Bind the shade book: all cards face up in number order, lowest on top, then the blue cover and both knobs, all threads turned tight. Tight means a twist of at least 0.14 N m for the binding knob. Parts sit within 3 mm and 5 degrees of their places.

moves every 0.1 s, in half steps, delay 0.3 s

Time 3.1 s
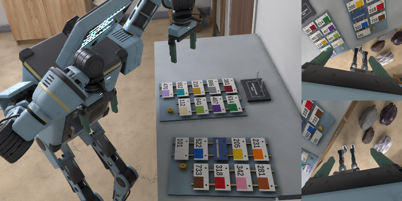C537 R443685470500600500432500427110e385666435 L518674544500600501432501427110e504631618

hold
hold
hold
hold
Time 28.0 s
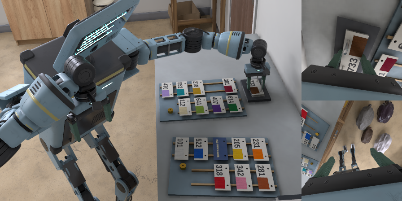C537 R439685464500600500428500431110e380666432 L607767617500600500400500501061e532703634

L500454500
L496426499
L487410496
L468418487
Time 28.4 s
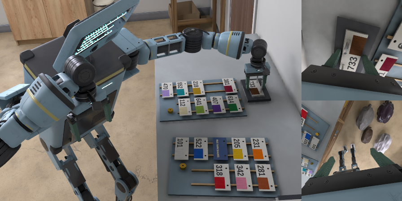C537 R440685464500600500428500431110e380666432 L607765617500600500400500501066e532702635

L441446477
L418472471499500501500
L408494466
L404510462
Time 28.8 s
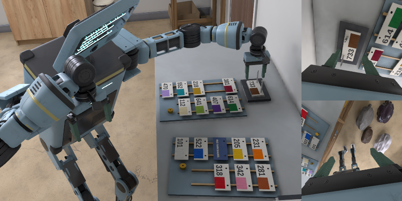C537 R440685464500600500428500431110e380666432 L600747615500600501400500501066e528697642

L401518462
L401522462e464492541
L404526462
L404528462
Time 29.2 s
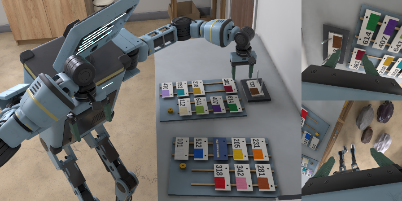C537 R440685464500600500428500431110e380666432 L580747607500600500400500501066e519693654

L404530465
L403530463
L406528464
L416524468e491500506
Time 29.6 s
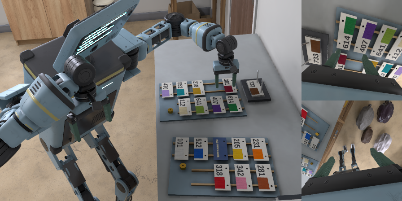C537 R440685464500600500428500431110e380666432 L562752600500600500400500501066e512692660

L435520474e497506503
L458512483
L473508490
L484506496
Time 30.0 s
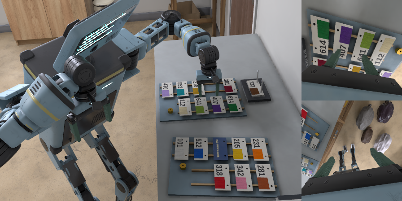C537 R439685464500600500428500431110e380666432 L541758592500600500400500501066e510692662

L494502497
hold
L500500500
hold
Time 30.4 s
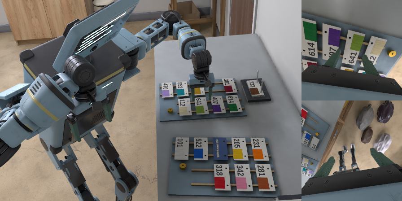C537 R440685464500600500428500431110e380666432 L537759591500600500400500501066e510692662

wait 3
L501520501
L500540503
L499544501
L500536500
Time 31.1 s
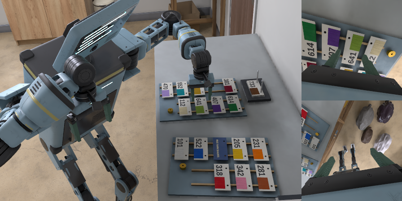C537 R439685464500600500428500431110e380666432 L537762591499600500400499501066e510692662

L500528500
L500518500500500497500
L500510500
L499504501500500500500
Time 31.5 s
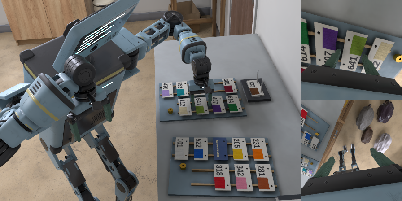C537 R440685464500600500428500431110e380666432 L537768591499600500400499501066e512692661

L499500501
hold
L500500500500500500482
hold
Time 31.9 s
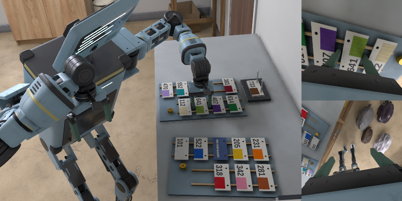C537 R439685464500600500428500431110e380666432 L537770591500600500400500501066e512692660

hold
hold
L500494500
L503470500500500500492
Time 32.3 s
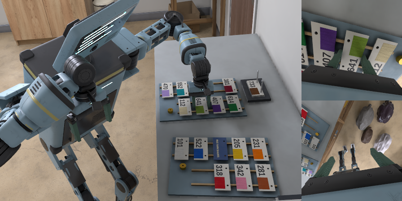C537 R439685464500600500428500431110e380666432 L537770591500600500400500501055e512692660

L508444503
L532434513
L559438523
L577448531e501504499
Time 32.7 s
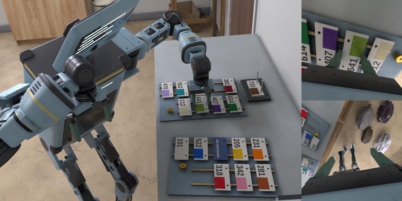C537 R440685464500600500428500431110e380666432 L538764592500600500400500501055e510691662

L586456534e507510496
L589462536
L590468538
L590480538
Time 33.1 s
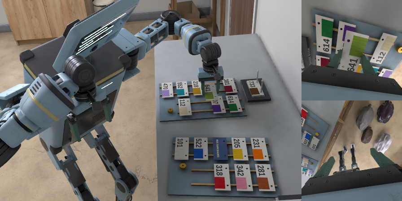C537 R440685464500600500428500431110e380666432 L553752598500600500400500501055e510692662

L594486539
L596494538
L596502538
L593504538
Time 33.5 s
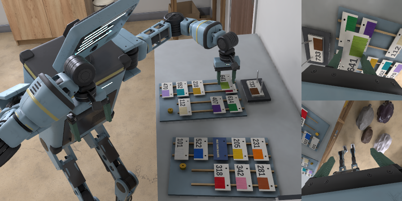C537 R439685464500600500428500431110e380666432 L576746607500600499400500501055e515693657

L589504536
L573504529
L554502520
L532500513
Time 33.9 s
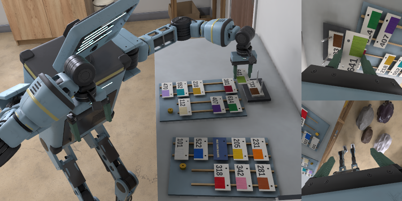C537 R440685464500600500428500431110e380666432 L595747615499600499400499501055e524695648

L518500507
L508500503
hold
hold
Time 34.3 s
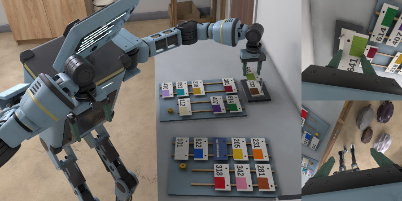C537 R439685464500600500428500431110e380666432 L602747617500600500400500501055e528697642

hold
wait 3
L514504500
L528508500500498500500
L528510500
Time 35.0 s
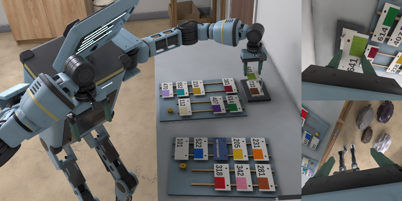C537 R440685464500600500428500431110e380666432 L602747617500600500400500501055e528697642

L520510500
L508512500
L503514500
L499516501
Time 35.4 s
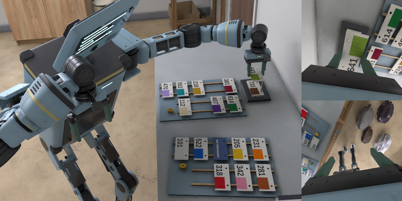C537 R440685464500600500428500431110e380666432 L607749618500600500400500500055e532698636

L500516500
L500518500
L500520500
L500522500
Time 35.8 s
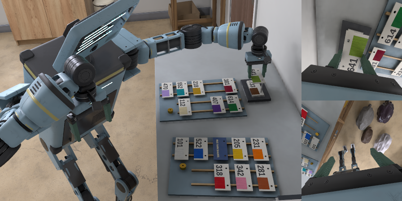C537 R440685464500600500428500431110e380666432 L607752618500600500400500500055e532699636

L500526500
L500530500
L500532500
L500534500
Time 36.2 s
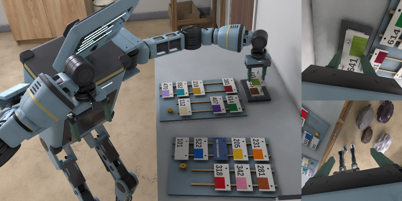C537 R439685464500600500428500431110e380666432 L607757618500600500400500500055e532700635

L500532500
L500526500
L500518500
hold
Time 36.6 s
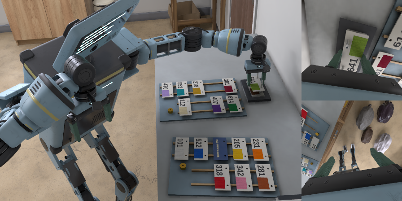C537 R440685464500600500428500431110e380666432 L607764618500600500400500500055e532702635

hold
hold
L500502500501500501510
hold
hold
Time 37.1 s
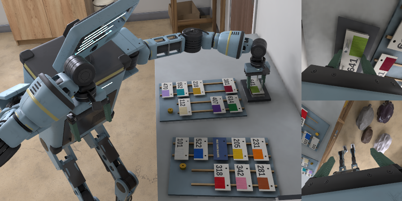C537 R439685464500600500428500431110e380666432 L607766618500600500400500500055e532703634

hold
L500494500
L500468500e497482506
L499438499
L490414493
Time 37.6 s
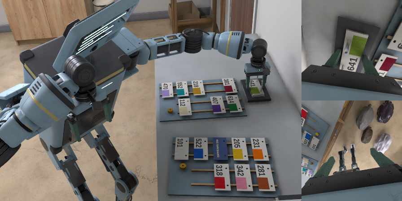C537 R439685464500600500428500431110e380666432 L607766618500600500400500500065e532703634

L478410480
L455436460
L436468443
L422498434499502501500
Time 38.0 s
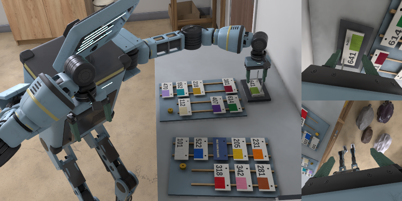C537 R439685464500600500428500431110e380666432 L605750616500600500400500500065e531698637

L420520433
L426538435499500501500
L433548440
L445548453
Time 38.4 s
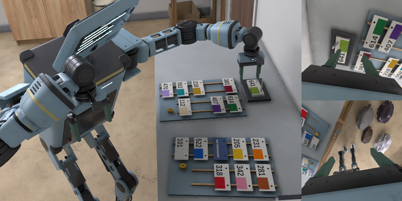C537 R439685464500600500428500431110e380666432 L589747602500600500400500501065e526696646

L461540468
L476528481
L489516489
L496508496
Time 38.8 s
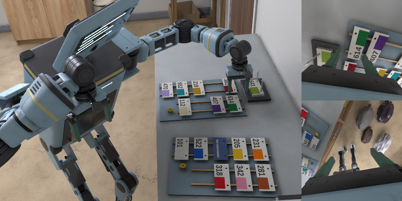C537 R439685464500600500428500431110e380666432 L577757592500600500400500501065e524697648

hold
L500500500
hold
hold
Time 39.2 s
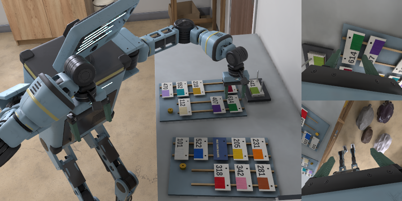C537 R439685464500600500428500431110e380666432 L576759591500600500400500501065e524697648

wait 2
L500520500
L500538500
L500544500
L500538500501500499500
L500528500
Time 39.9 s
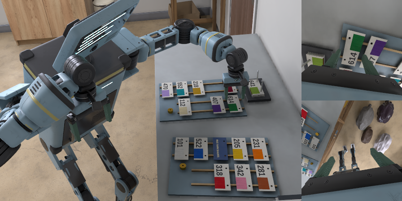C537 R439685464500600500428500431110e380666432 L576764591500600500400500501065e524697647

L500518500
L500508500
hold
hold
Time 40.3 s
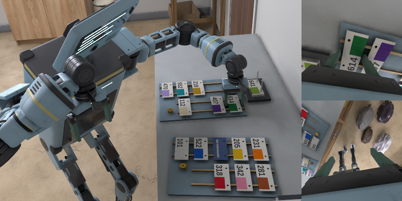C537 R439685464500600500428500431110e380666432 L576769591500600500400500501065e525698646

hold
L500500500500500500483
hold
hold
hold
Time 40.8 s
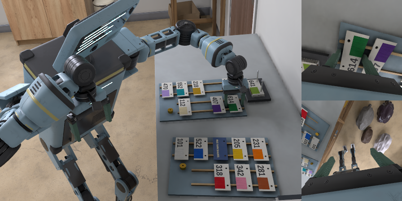C537 R439685464500600500428500431110e380666432 L576770591500600500400500501056e525698646

L500482500
L500450500500500500492
L508420509
L520406520
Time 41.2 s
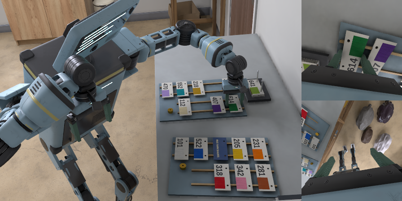C537 R440685464500600500428500431110e380666432 L576768591500600500400500501055e525698647

L538416539
L559442560
L573470574
L578490580500500500500
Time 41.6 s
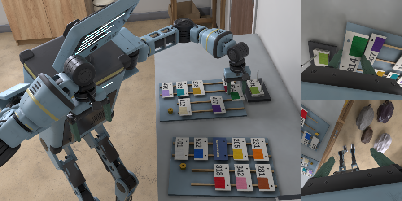C537 R439685464500600500428500431110e380666432 L582749597500600500400500501055e524696648

L570500572
L556504557
L541502541
L525502526e510498487
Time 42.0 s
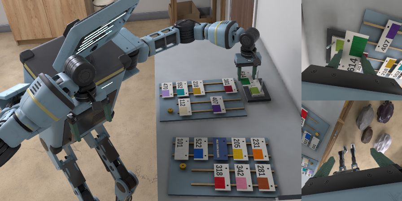C537 R440685464500600500428500431110e380666432 L596746611499600499400499501055e527697644

L514502511e509494492
hold
hold
hold
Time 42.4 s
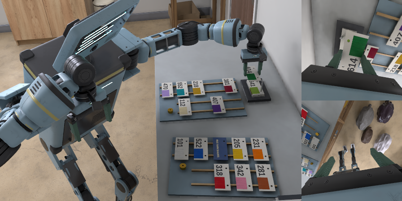C537 R439685464500600500428500431110e380666432 L602747618500600500400500501055e529697641

hold
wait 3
L513504502
L524506502
L524508499
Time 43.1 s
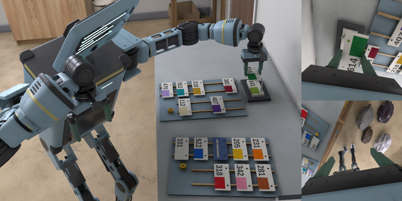C537 R439685464500600500428500431110e380666432 L602747618500600500400500501055e529697641

L517508500
L508510500
L503514500
L500518500
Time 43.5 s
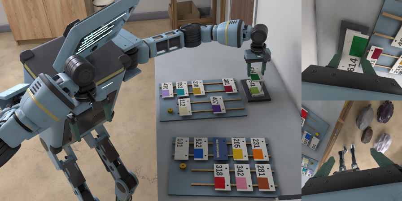C537 R440685464500600500428500431110e380666432 L607749618500600500400500501055e532698636

L500518500
L500516500
L500518500
L500522500
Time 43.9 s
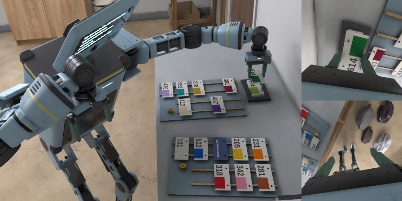C537 R440685464500600500428500431110e380666432 L607752618500600500400500501055e532699635

L500528500
L500538500
L500544500
L500538500
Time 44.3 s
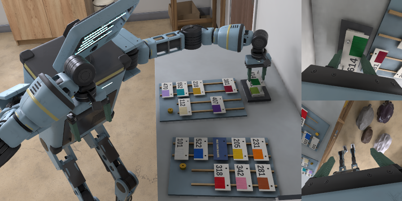C537 R439685464500600500428500431110e380666432 L607758618500600500400500501055e532700635

L500526500
L500514500
hold
hold
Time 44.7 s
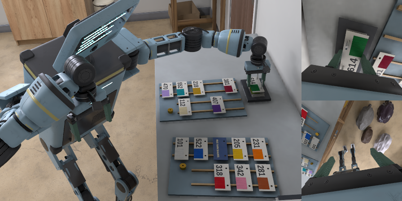C537 R440685464500600500428500431110e380666432 L607765618500600500400500501055e532702635

hold
L500500500500500500510
hold
hold
hold
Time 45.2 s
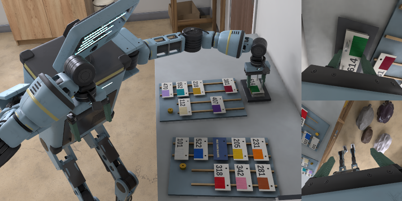C537 R439685464500600500428500431110e380666432 L607765618500600500400500501055e532702634

L500484500
L500454500
L493428501
L477412503
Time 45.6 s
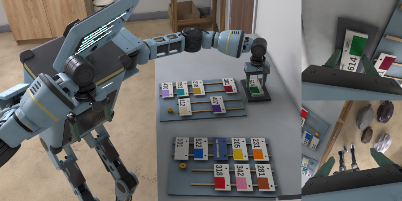C537 R440685464500600500428500431110e380666432 L607764618500600500400500501065e532702635

L453424507
L426454510
L408486514
L398502513
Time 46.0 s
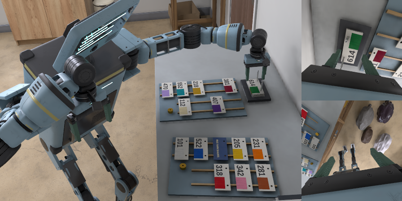C537 R440685464500600500428500431110e380666432 L602748618501600500400501501065e528697642

L394512511e428482573
L394516511
L395520513
L394522514
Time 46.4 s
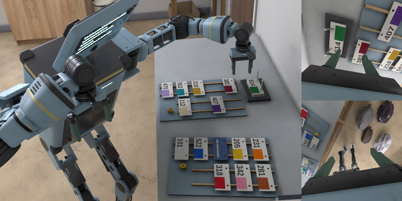C537 R440685464500600500428500431110e380666432 L584746621501600501400501501065e514692659

L395522513
L395522513e425488537
L395522513
L398522513
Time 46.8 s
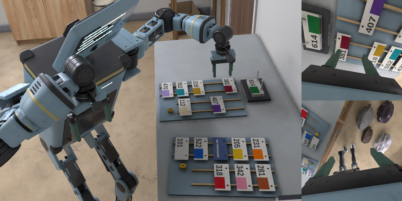C537 R439685464500600500428500431110e380666432 L558750624501600500400501501065e497688670

L397522514
L398522513e413488520
L408520512e418492516
L428514509e436492509
